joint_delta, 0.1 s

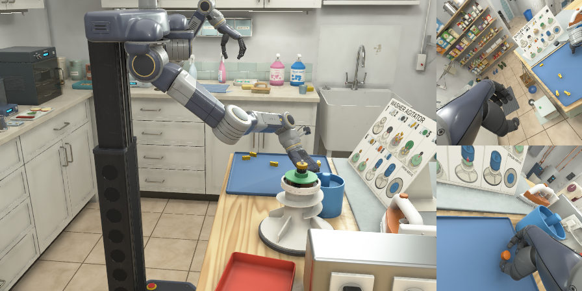R joints -1 55 -80 51 19 -83 106, 580 -50 18, 0 0 -100, 70 -71 0, 17, tips 17 25 124, 16 70 124, 7 43 70, -10 41 62, -21 40 56. L joints 104 74 -35 116 94 -109 6, 281 422 405, 0 0 -100, -100 0 0, 40, tips 15 -19 124, 21 -74 125, 4 -75 125, -12 -75 122, -27 -77 109. Torso joints 745. Base. Camera 406 -1359 635, -10 94 -34, 99 10 0

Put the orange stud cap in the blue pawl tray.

R516510506538502468490497t498506499i500495499m500500503r500499504l500500503 L501500501500501499500501t500500500i500501500m500499500r500500500l500500500 B500500500
